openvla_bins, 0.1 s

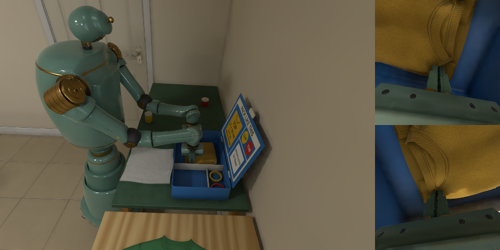R 24 198 1101, -1 73 69, 100 4 -2, 4. L 24 111 1214, -1 86 51, -100 0 -2, 3. Base. Camera 1597, 5 -80 -59

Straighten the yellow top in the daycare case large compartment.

128 126 127 128 128 128 14 128 126 127 128 128 128 13 128 128 128
